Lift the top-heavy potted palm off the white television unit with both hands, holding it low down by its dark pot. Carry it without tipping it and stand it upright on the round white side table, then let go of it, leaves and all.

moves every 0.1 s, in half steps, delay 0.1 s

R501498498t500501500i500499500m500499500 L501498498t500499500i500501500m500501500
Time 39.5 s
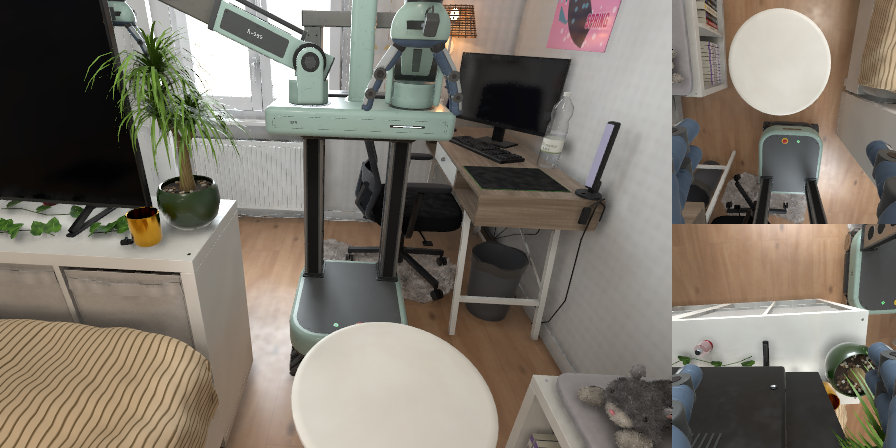C526 R347517554500600500600500494126t500425646i512574647m488574647e369466557 L534521413500600500400500506126t500575645i512426647m488426647e539468436

Rt500512500i500488500m500488500 L500500500500502500500t500488500i500512500m500512500
R503500500497502500500 L496502502500506503500i500512500m500512500
R502502501496506499500t500511499i500489499m500489499 L489508506499516507500t500489500i500511500m500511500
R503506503493510499500t500502500i500502500m500502500 L482512511498526511500t500498500i500499500m500499500
R502510504490516496500t500506502i500495501m500495501 L471518518497538516500t500494502i500505501m500505501
R505514504487520497500t500499500i500497500m500497500 L462522522494550519500t500501500i500503500m500503500
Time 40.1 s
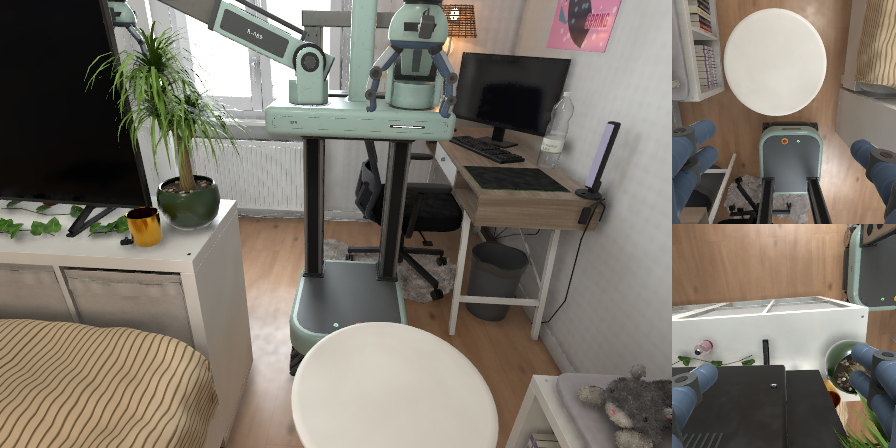C526 R347517554500600498600499492106t500438646i512561647m488561647e369466558 L532522414497600500401497512107t500562646i512438647m488438647e539469437

R505516504484524497500t500501499i500497499m500497499 L454526526493558523500t500499499i500503499m500503499
R506518505483526496500t500500499i500502499m500502499 L448528529492564525500t500499498i500501499m500501499
R506518505481526494500t500511501i500493501m500493501 L444528531489566528500t500490501i500507501m500507501
R506518505481526491500t500501500i500499500m500499500 L441528534486568528500t500499500i500501500m500501500
R507518504481528491500t500507501i500493501m500493501 L440526535484566528500t500493501i500507501m500507501
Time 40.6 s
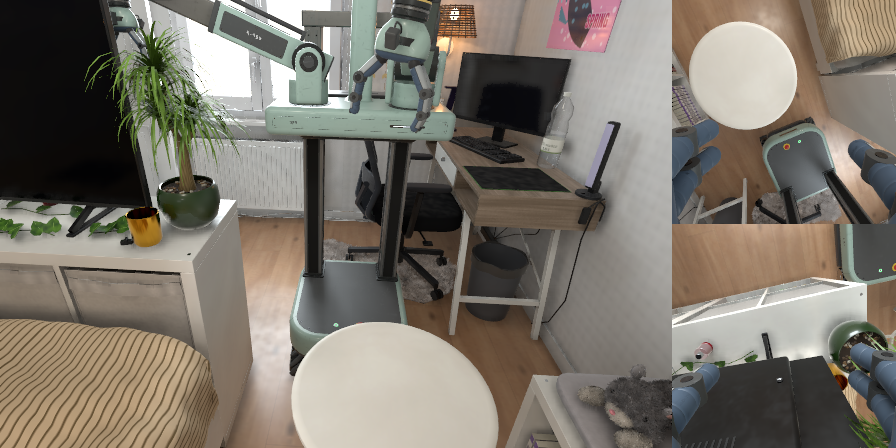C526 R347521555502599488597495477101t500441646i512559647m488559647e369470564 L523527419482598499414485549099t500559646i512442647m488442647e539474443

R509518502481528491500t500496499i500502499m500502499 L439524537484566528500t500503499i500497499m500497499
R509518502481528491500 L436524537481566528500t500503499
R509518502481528491500 L436522537479564530500
R509518502482528490500i500502500m500502500 L435520539477564530500
R510518501481528489500 L435518541475562531500
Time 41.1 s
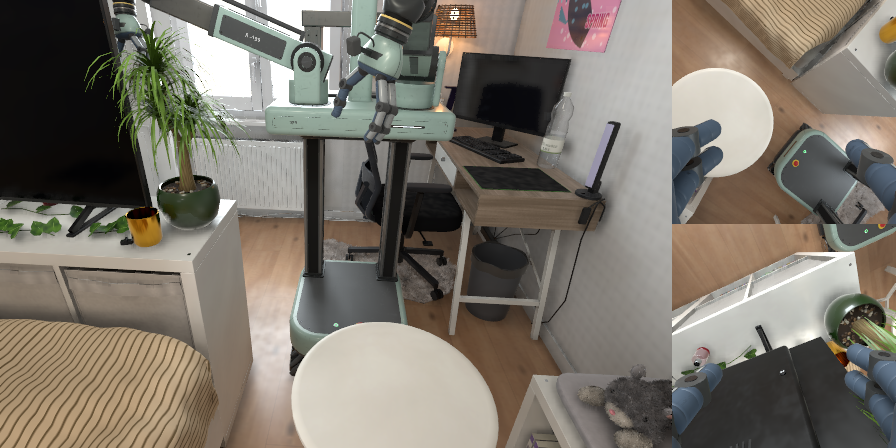C526 R348525555504597474591485460099t500441646i512557647m488557647e369474571 L510532426464593500448480583099t500559646i512442647m488442647e538482450

R510516501482528487500 L433516543472562532500
R510516501481528486500 L432516544471560533500
R511514499481528486500 L434514546468558533500
R513516501481528486500 L432512547465556534500
R514516499480528483500 L432510547464554535500
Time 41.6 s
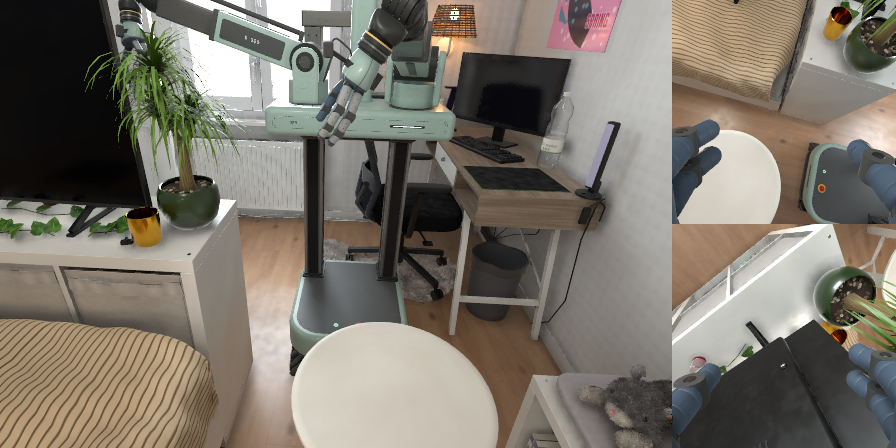C526 R350529555506592461580472447101t500441646i512558647m488558647e370480577 L496535435445584502490491599100t500560645i512442646m488442646e536490457

R514516499480528483500 L433508550463554537500
R514514499482528481500 L433506550460552537500
R515514498480528480500 L433506553459550538500
R518514497480530480500 L431502554456546538500
R518514497479530479500 L433502556456544538500
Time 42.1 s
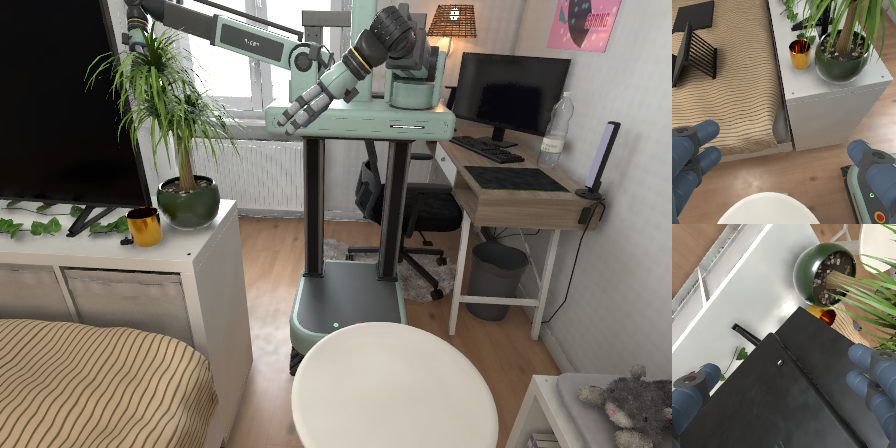C526 R353532554508585448564456437101t500441646i512558647m488558647e372486583 L481537445428569506526519595100t500560645i512442646m488442646e533498465

R518514497479530476500 L434500557453540539500
R518514497479528476500 L436500558452538540500
R520512496478528473500 L437500560450536542500
R522512496477528472500 L440500559448532542500
R522512496477530469500 L440498559445528542500
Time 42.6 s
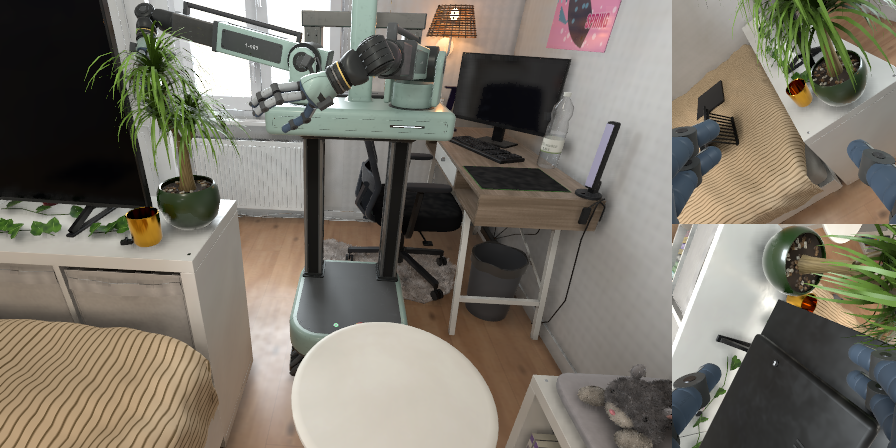C526 R356535554509575435542438434101t500441646i512558647m488558647e375494589 L468537456414550509540555573100t500560645i512442646m488442646e529508474

R525512495477530469500 L442500561445524542500
R527512494476530466500 L442502564442520542500
R528512495475530465500 L445504563442516542500
R529512494475528462500 L450506563442510539500
R529510494475526462500 L456510560444504536500
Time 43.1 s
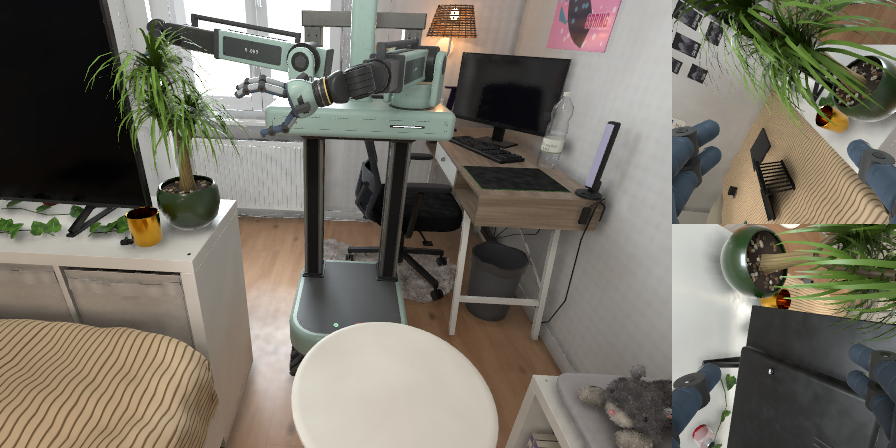C526 R361537553509561422513421440101t500441646i512558647m488558647e379503595 L455537469404528509529587539100t500560645i512442646m488442646e525519485

R528508495476524463500 L465512552450500530500
R525506495479520469500 L473514543456498523500
R520504496484514476500 L480512533467498516500
R514502496489510482500 L486510522477498512500
R510500498494506489500 L491506513486498507500
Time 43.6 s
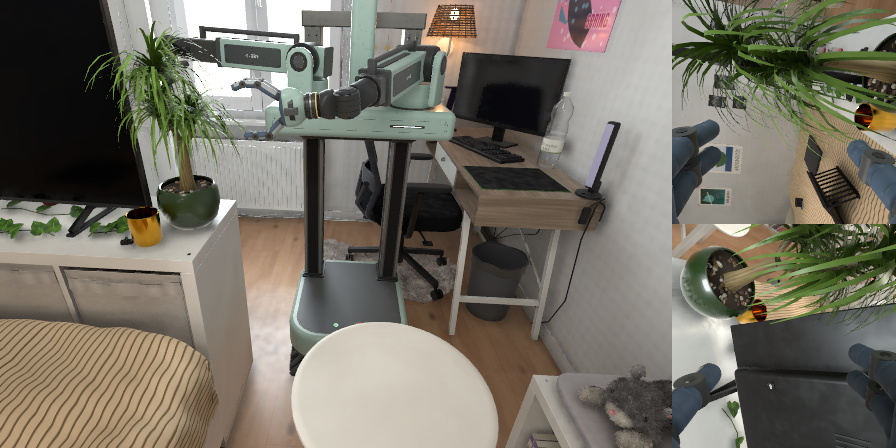C526 R365539552509546412485413453101t500441646i512558647m488558647e384512599 L448539479401510504511599507100t500560645i512442646m488442646e522528497

hold
R504498498
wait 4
R503496497 L504498498
hold
hold
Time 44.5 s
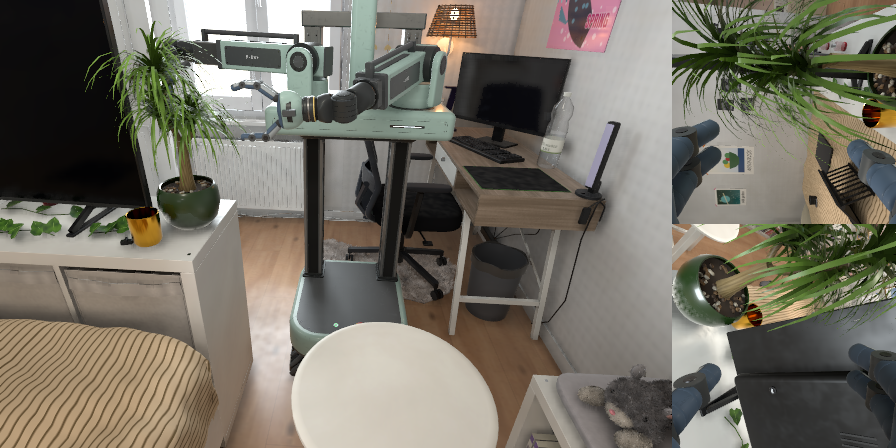C526 R367539551509543410480413456101t500441646i512558647m488558647e386513599 L446540480400508503508600501100t500560645i512442646m488442646e521530499

L503498497
hold
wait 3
R501502498 L501504498
R501512498e500516500 L501514498e500516500
R501524498e500528500 L501526498e500528500
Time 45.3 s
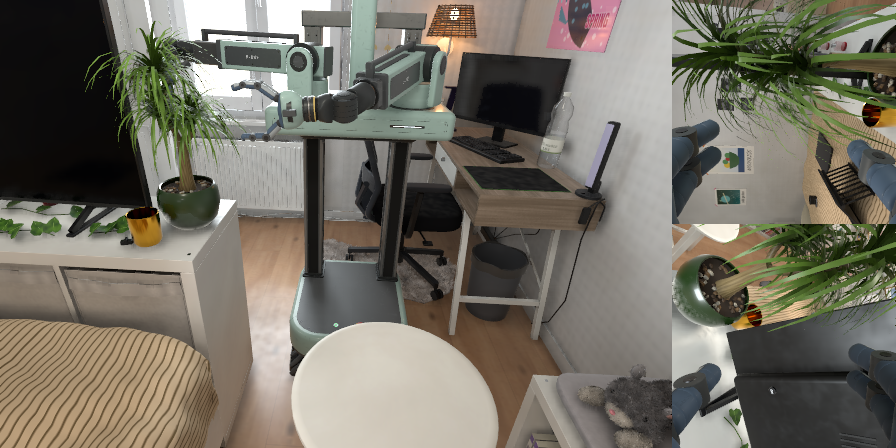C526 R367540551509543410480413456101t500441646i512558647m488558647e386514599 L447540480400508503508600501100t500560645i512442646m488442646e521531499

R503536497e500540500 L503538500e502540501
R503546497e500550500 L503546500e502548501
R503558497e500560500 L503558500e500560500
R501570498e499570502 L501570498e500570500
R501572498e499572502 L501572498e498572499
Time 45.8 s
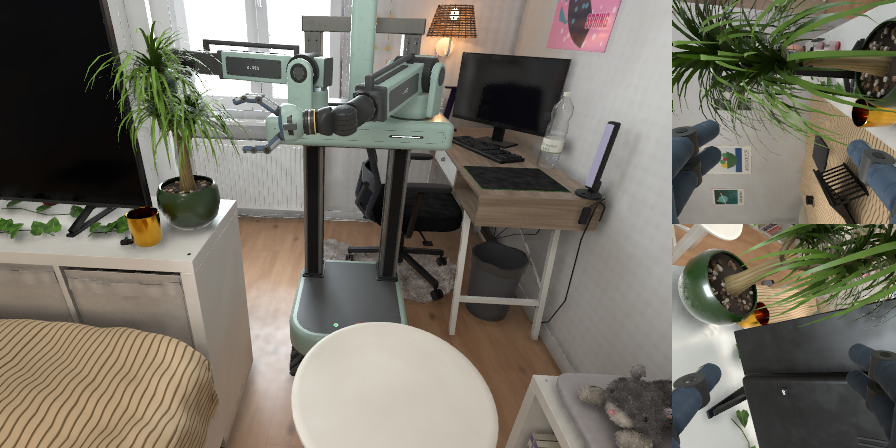C526 R367548551509543410480413456101t500441646i512558647m488558647e386521599 L447549480400508503508600501100t500560645i512442646m488442646e521538499

R501570498e499570502 L501570498e498570499
R503564500e499566502 L501564498e500566500
R503562500e499564502 L501564498e500566500
R503560500e499564502 L501562498e500564500
R501560498e499564502 L501562498e500564500
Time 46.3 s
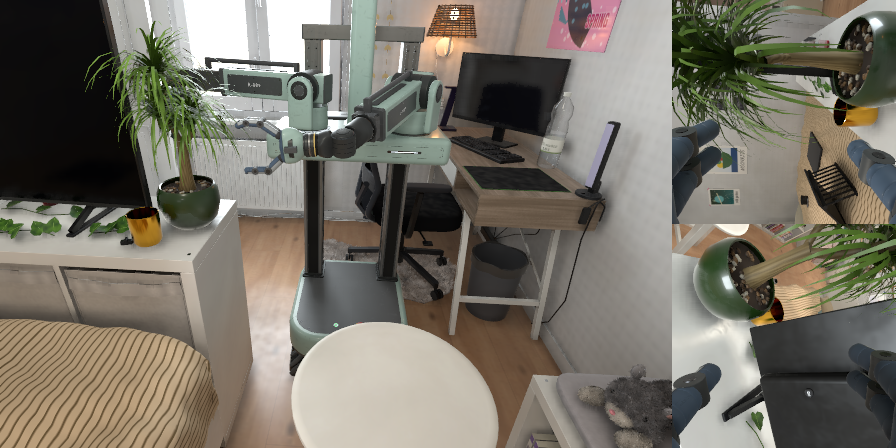C526 R367562551509543410480412456101t500441646i512558647m488558647e386535599 L447563480400508503508600501100t500560645i512442646m488442646e521552499

R501560498e499564502 L501560498e500562500
R501560498e499562502 L501560498e500562500
R501560498e499562502 L501560498e500562500
R501560498e499562502 L501560498e500562500
R501562498e499564502 L501564498e500564500
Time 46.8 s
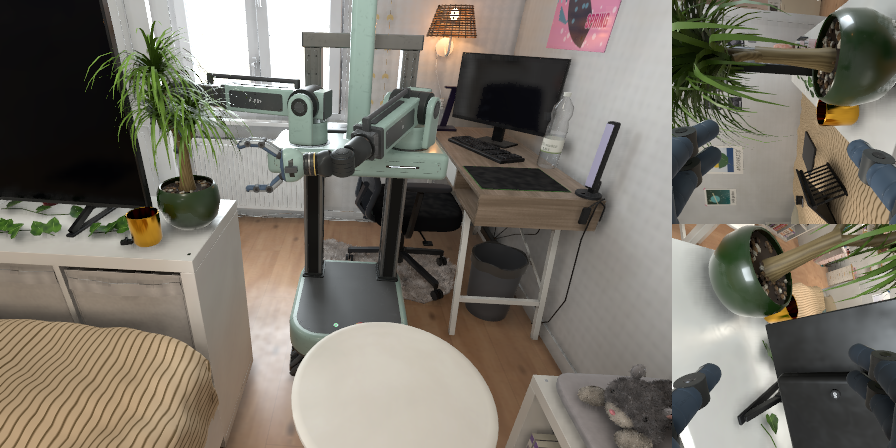C526 R367575551509543410480412456101t500441646i512558647m488558647e386547599 L447575480400508503508600501101t500560645i512441646m488442646e521564499

R501556498e499560502 L501558498e500560500
R501558498e499560502 L503560500e500562500
R501558498e499562502 L503558500e502560501
R501558498e499562502 L503560500e500562500
R501558498e499562502 L501560498e500562500
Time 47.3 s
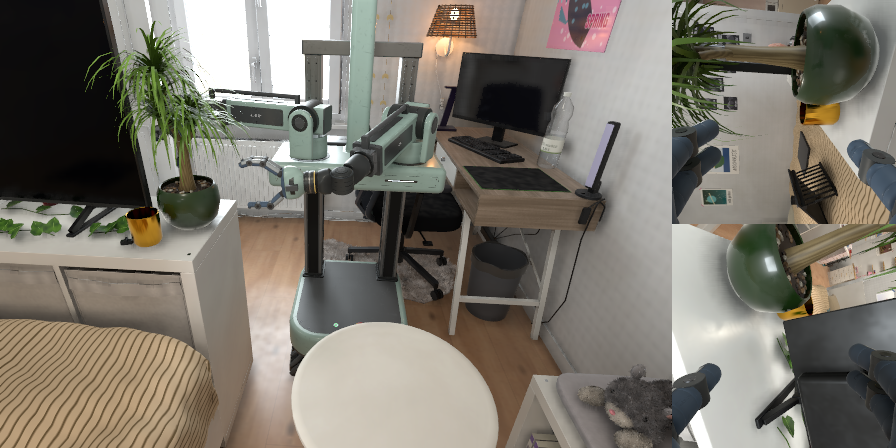C526 R367587551509543410480412456101t500441646i512558647m488558647e386559599 L447587480400508503508600501101t500560645i512441646m488442646e521576499

R501558498e499562502 L501560498e500562500
R501560498e499562502 L501560498e500562500
R501556498e499560502 L501556498e500558500
R501546498e499552502 L501548498e500552500
R501534498 L501536498
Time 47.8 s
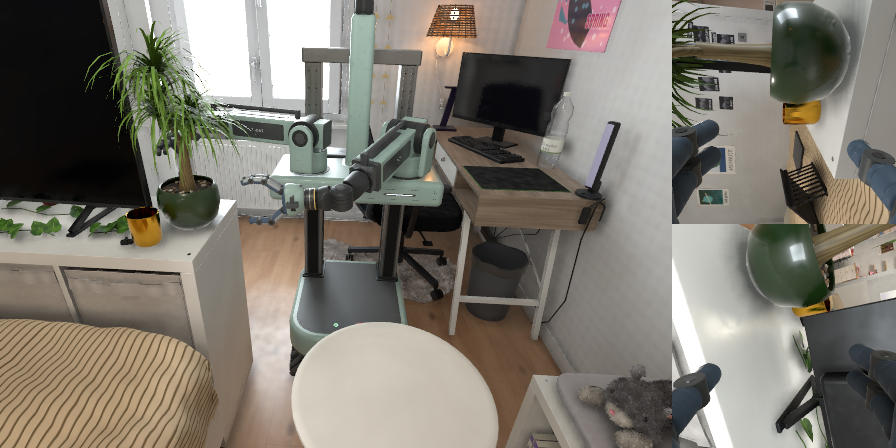C526 R367599551509543410480412456101t500441646i512558647m488558647e386571599 L447599480400508503508600501101t500560645i512441646m488442646e521588499

R503522500e499526502 L501524498e500526500
hold
hold
hold
hold
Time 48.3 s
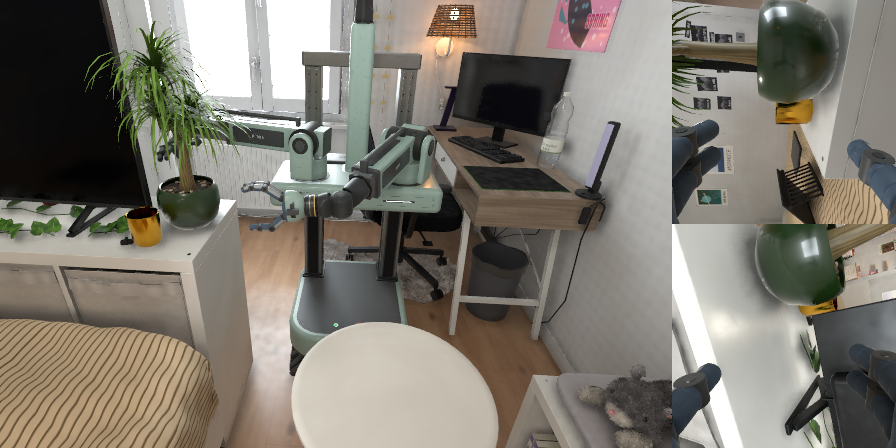C526 R367602551509543410480412456101t500441646i512558647m488558647e386576599 L447603480400508503508600501101t500560645i512441646m488442646e521594499

R499500492497498500500 L495500503
R500500482495494503500 L485500505
R503502463489488506500 L468500512498498499500
R507502443484482510500 L453500517
R513504421477476512500 L436502524497498497500
R517506404474472515500 L423504528497496497500
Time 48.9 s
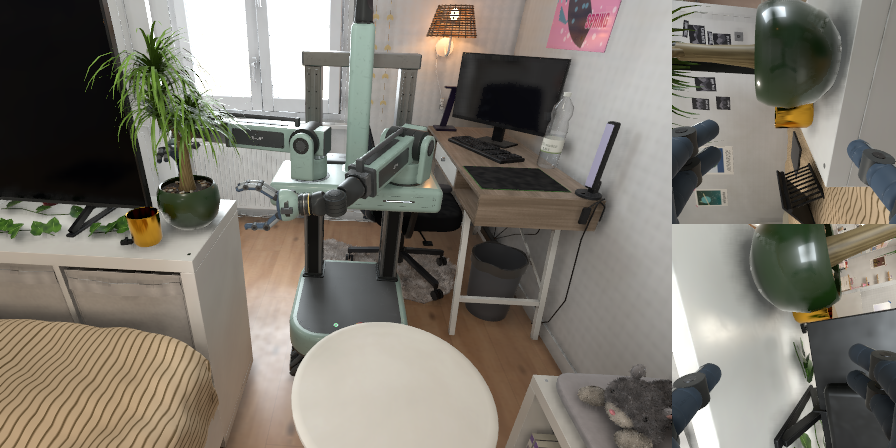C526 R368603543515536408487409462101t500441646i512558647m488558647e383580594 L440603483400508502508600501101t500560645i512441646m488442646e516593501

R524508396471470515500 L418506530
R528510395474472515500 L418506530498496496500
R532510403475474513500 L428506528
R532510411477476512500 L435506526
R529508424481480510500 L446506519498498499500
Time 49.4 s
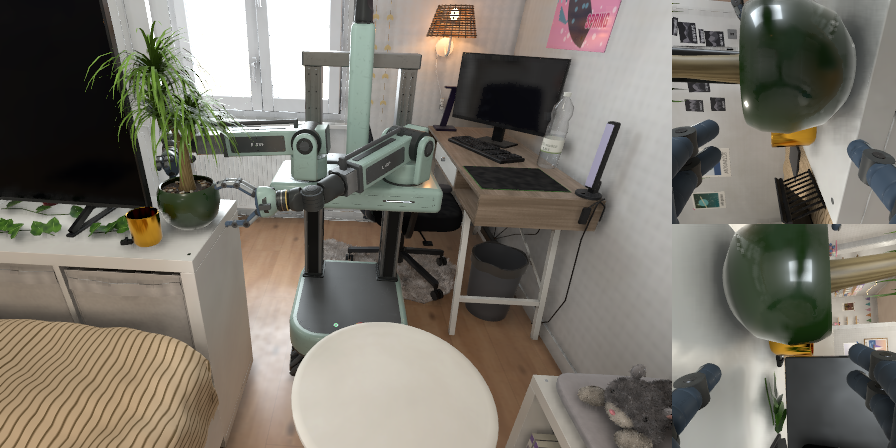C526 R372604526528523407500403476101t500441646i512558647m488558647e380587582 L426604488401511500511599500101t500560645i512441646m488442646e505594505

R527506436484484510500 L454504516
R523504446488486508500 L464504514498498499500
R521504455489488506500 L471502512
R519504460490490505500 L472502510
R519504463492492503500 L476502509500498500500
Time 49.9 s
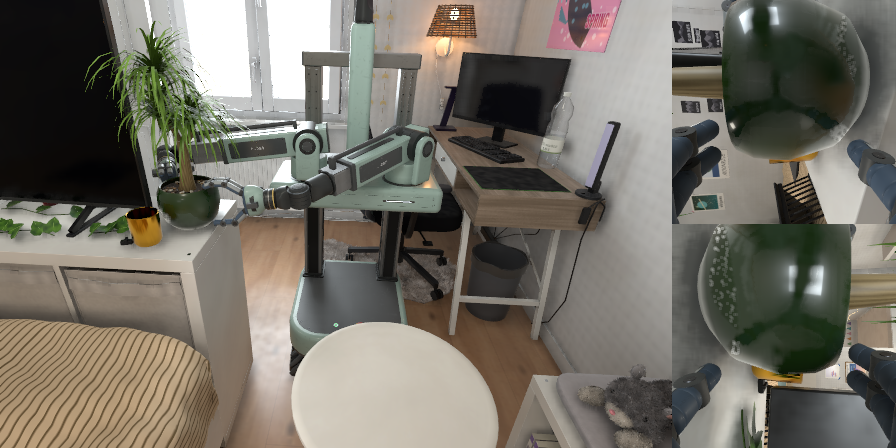C526 R377606514538515409508401487101t500441646i512558647m488558647e379592571 L417606491401511499512599499101t500560645i512441646m488442646e497594508

R515502471493494505500 L481502507
R513502476495494503500 L488502505
R509500487 L493500502
hold
hold
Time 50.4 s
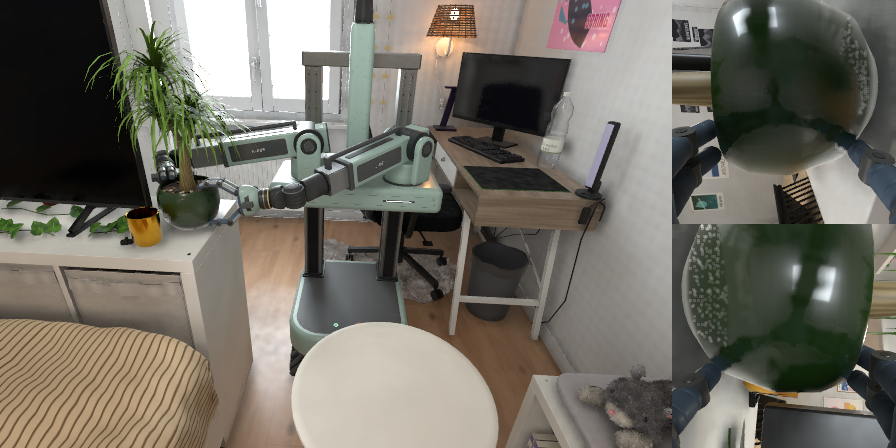C526 R380606509541512410511401491101t500441646i512558647m488558647e380595566 L414606492401512498512599499101t500560645i512441646m488442646e494595509

hold
hold
Lt500497500i500517501m500517501
L500498500500500500500i500520501m500520501
Lt500483501i500520501m500520501
Lt500479501i500519499m500519499
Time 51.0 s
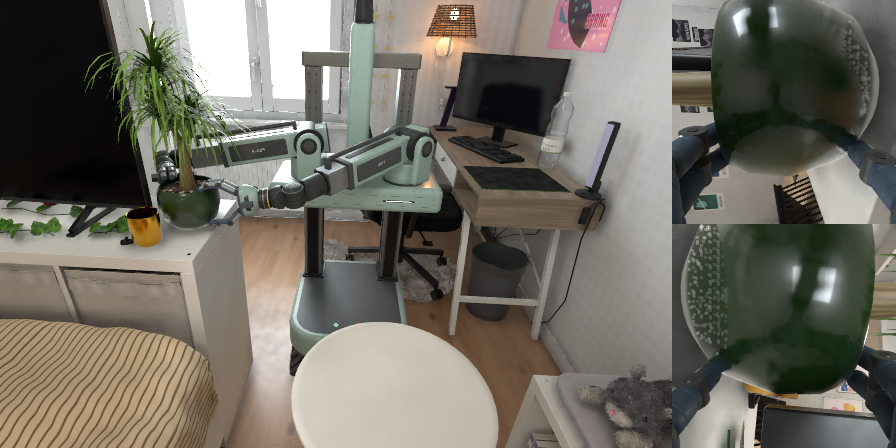C526 R380606509541512410511401491101t500441646i512558647m488558647e380595565 L414606492401512498512599499090t500560645i512452647m488452647e494595509

Li500520499m500520499
hold
L500502500
Lt500481501
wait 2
Rt500517501i500484501m500484501
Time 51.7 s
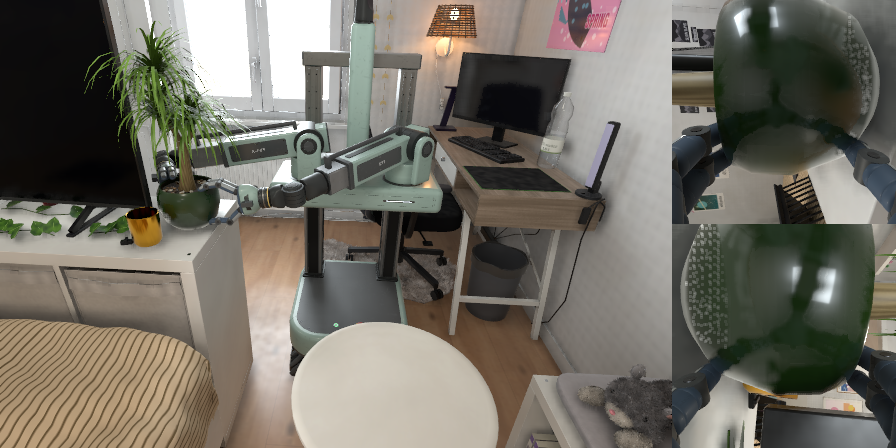C526 R380606509541512410511401491101t500441646i512558647m488558647e380595565 L414606492401512498512599498087t500557646i512453648m488454648e494594509

Rt500523501i500480501m500480501
Rt500525501i500480501m500480501
Rt500525500i500480499m500480499
hold
R503498497m500481499
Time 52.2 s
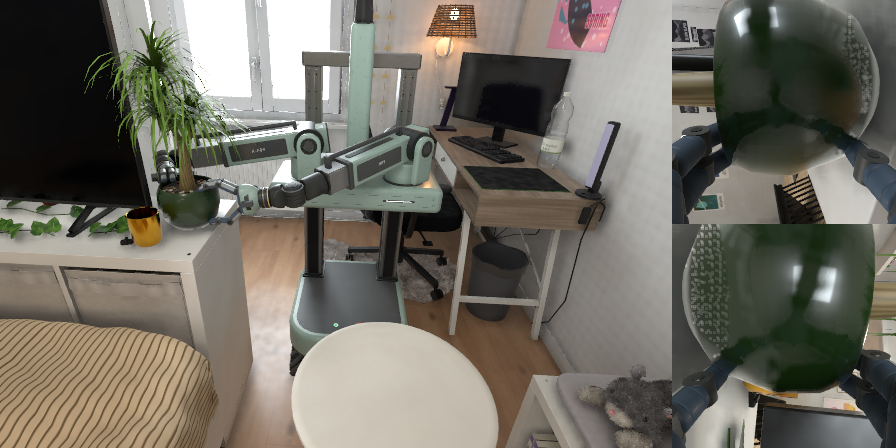C526 R380606509541513410511401491086t500446647i512550648m488549648e379594566 L414606492401512498512599498087t500557646i512453648m488454648e494594509

Ri500481500
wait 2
R510500495 L495502503
R514500493496500499500 L489502506499500502500
R521498491 L484500510
R525496490496498499500 L480498511
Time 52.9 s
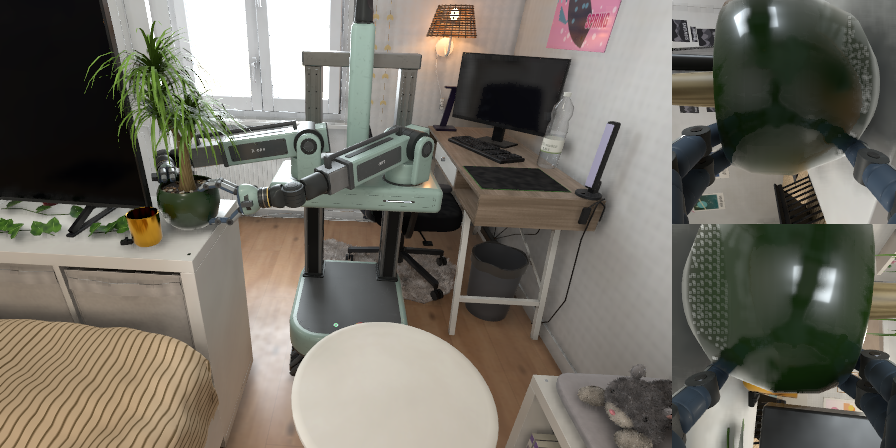C526 R380606509540513410512401491086t500447647i512550648m488549648e380594566 L414606492401512497512599498087t500557646i512453647m488454648e494594509

R525490490 L481492513499502502500
R523484488 L482486511
R525478487 L484480512
R526472488 L487474512
R526468488 L489472512
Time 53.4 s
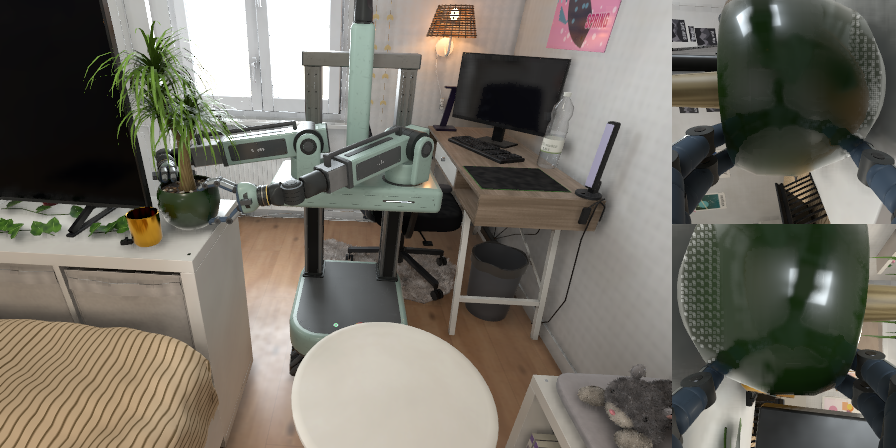C526 R380605509540513409513401491086t500442646i512546648m488544648e381593566 L413604493401513497513599497087t500562645i512458647m488458647e493593510

R526466488495496496500 L492468512
R525472487 L492472512502500504500
R523478488 L492478512
R522484487
R520488489495496496500 L488490511
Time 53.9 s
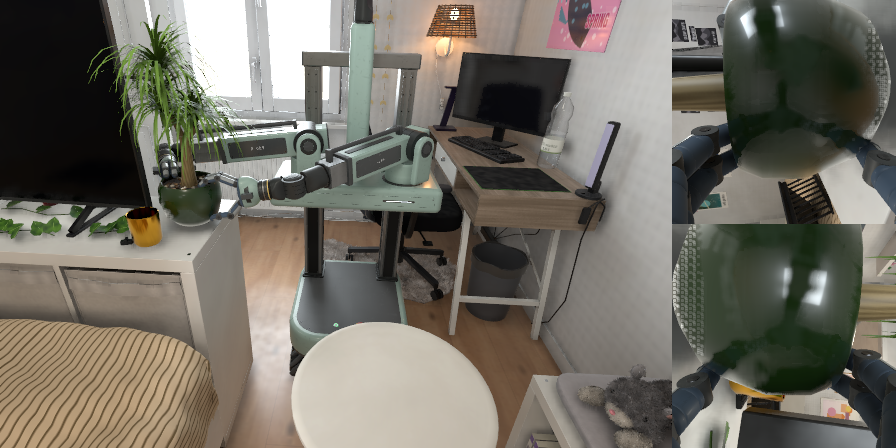C526 R382601509540514409514401491086t500440646i512544648m488542648e382589566 L414600493401513496514599496087t500565644i512461647m488462647e494589511

L486492509
hold
hold
R520488489 L489490509
R526484485495496493500 L495484509
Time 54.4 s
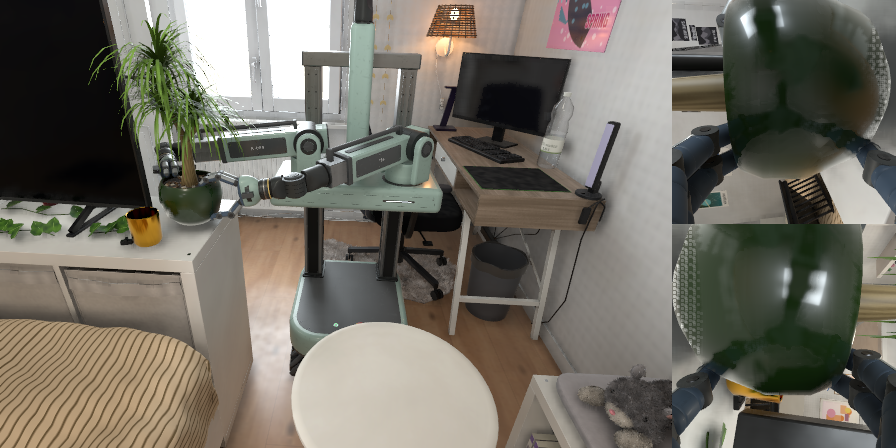C526 R382600509541514410514401491086t500440646i512544648m488542648e383589565 L415600493401513496514599496087t500566644i512461647m488462647e495589511

R535478478495494493500 L506478502503500505500
R548474470495492493500 L517474496503496505500
R559472456494490495500 L532472485502494504500
R573472444494488495500 L545474473502492504500
R586476426495486493500 L558476458502492504500
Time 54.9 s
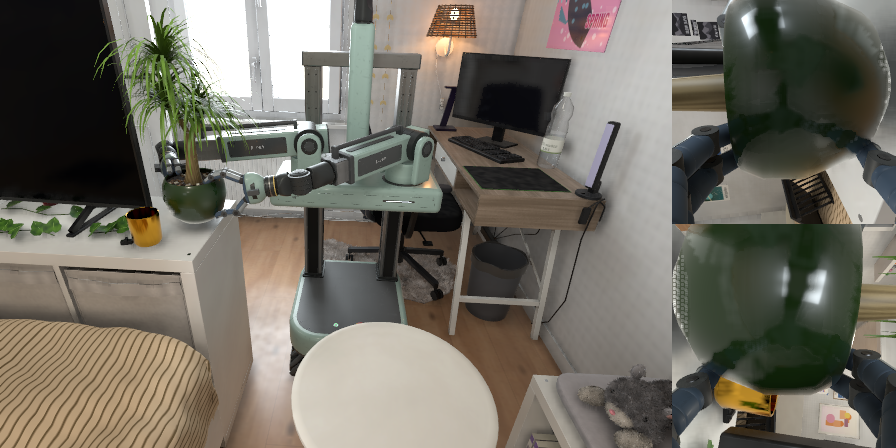C526 R387597505543514411514401492086t500440646i512544648m488542648e385587563 L420597490401513493514599497087t500566644i512461647m488462647e498587511

R596478411497486495500 L568480443503492505500
R605482398497484495500 L577484429503490505500
R610486389497484495500 L584488419503490505500
R614490384495484493500 L588490415502488504500
R618492383495486493500 L589494413502490504500
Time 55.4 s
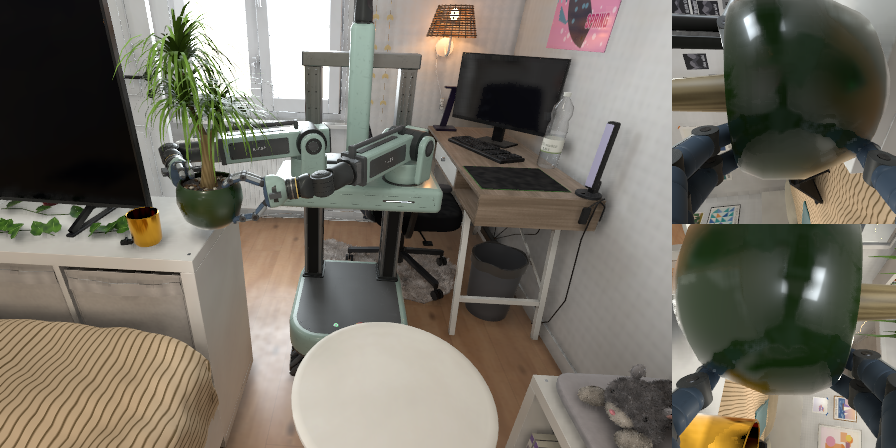C526 R402595489551514415515401493086t500440646i512544648m488542648e395584549 L436595477402513485513599498087t500566644i512461647m488462647e511585506

R620496384495486493500 L589496413502488504500
R621498385495486493500 L589500413502490504500
R623500387498486493500 L591502414502490504500
R623504389498486493500 L592506416500490506500
R626506392498486493500 L594508417500490506500
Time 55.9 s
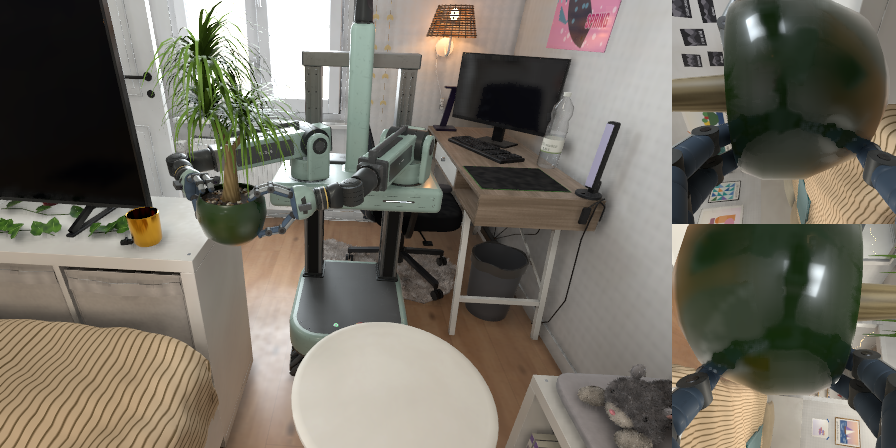C526 R424596465558514420516401494086t500440646i512544648m488542648e410585528 L459596457404513476514599499087t500566644i512461647m488462647e529585493

R627510393495486493500 L595512418500490506500
R629512398495486493500 L595516421502490504500
R629516400497486492500 L597518422502490504500
R632520403498486493500 L598522427502490504500
R634522407498486493500 L600524428500490506500
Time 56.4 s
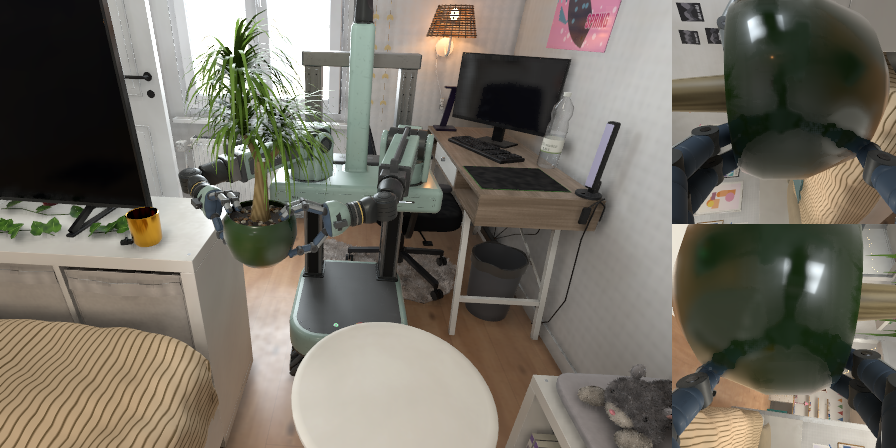C526 R443599448563514424516401496086t500440646i512544648m488542648e421588514 L479599442406513470514599500087t500566644i512461647m488462647e541588485

R634526410498486493500 L600528431500490506500
R636528414498486493500 L602530432500490506500
R637532415498486493500 L600534434502492504500
R638534418498486493500 L601536436502492504500
R638538421497488492500 L601540439500492506500
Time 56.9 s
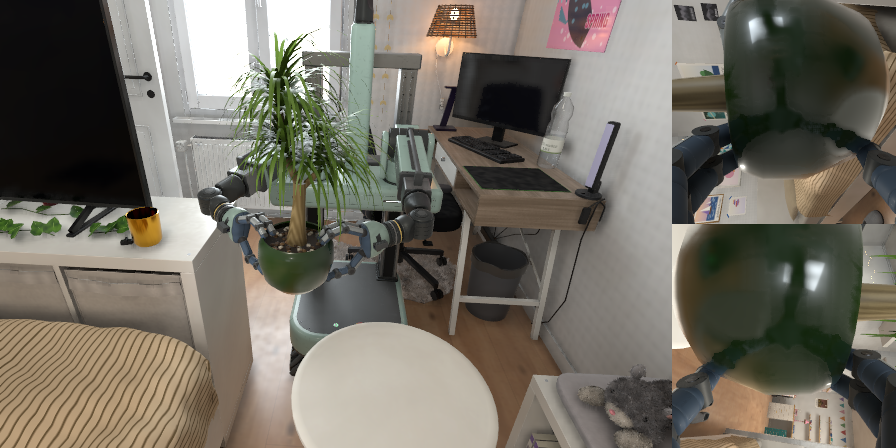C526 R468607429570514430517401497086t500440646i512544648m488542648e437594494 L504607426408513462513599502087t500566644i512461647m488462647e561595474

R636540423498488490500 L601542439499490504500
R638542424498488493500 L601546442499490504500
R638546427499486492500 L600550444500492503500
R637550428498486493500 L598554445502492504500
R636556433499488492500 L597558447502492504500
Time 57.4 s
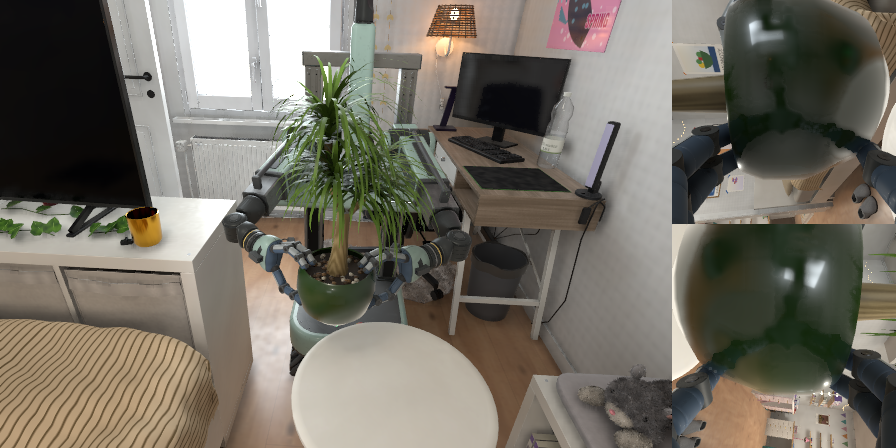C526 R488616416574514434517401498086t500440646i512544648m488542648e449600481 L525616415411513456513599502087t500566644i512461647m488462647e574601467

R633562436499488492500 L593564448500492506500
R628568439499488492500 L589572450499492504500
R621576443 L580580453499494504500
R610582450499490492500 L571586458499494504500
R595586461499492492500 L554588465
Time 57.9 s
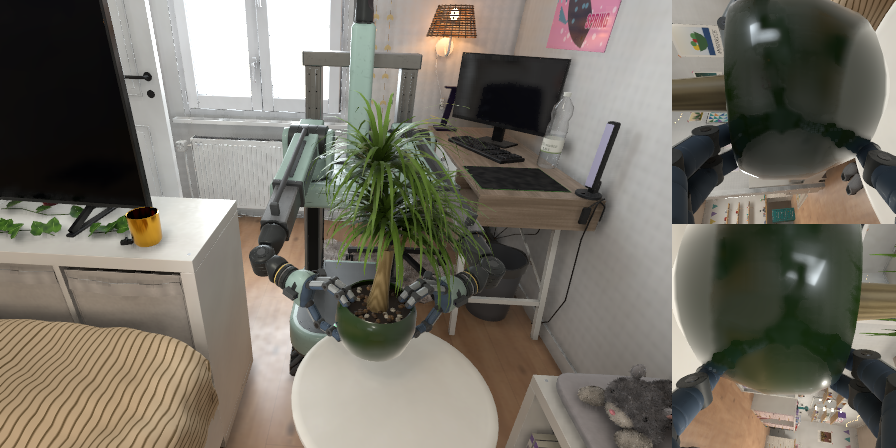C526 R510630403578514439517401499086t500440646i512544648m488542648e464612466 L546631405414513451513599503087t500566644i512461647m488462647e591613459

R579586470499492492500 L538588475500498503500
R560580480 L520584483
R549574487 L508576488499500504500
R538564493 L497568495499500504500
R531554498499496492500 L490556496
